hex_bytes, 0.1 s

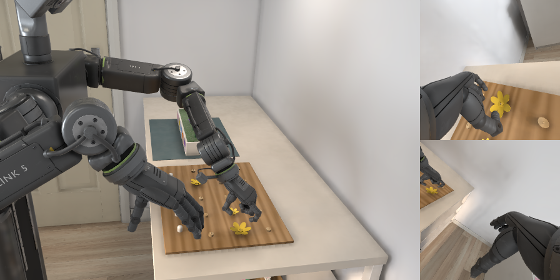R -56 375 480, 0 100 0, 100 0 8, 81, tips 13 -10 103, 18 89 104, 3 90 105, -11 90 102, -24 88 86. L 106 609 819, -1 100 1, -89 -1 45, 30, tips 13 -10 91, 13 -69 92, 5 -37 62, -8 -33 55, -18 -33 50. Base. Camera 661, 2 42 91, 100 -4 0

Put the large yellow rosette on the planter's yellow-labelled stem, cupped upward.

800800800800800800000800800800800800800800800800800800800800800800800800800800800800A06800800800800800800800800800800800800800800800800800800
